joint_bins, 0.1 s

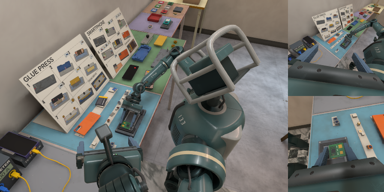R joints 87 62 -114 115 -60 28 -65, 405 -124 41, 11 74 -67, 99 -6 10, 49. L joints 58 96 0 108 -36 86 -25, 293 314 492, 47 -72 -50, -87 -48 -12, 110. Torso joints 488. Base. Camera 138 585 932, 18 -72 -67, -96 -27 4

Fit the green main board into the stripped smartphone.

128 128 128 128 128 128 128 148 128 128 128 128 128 128 128 255 128 128 128 128
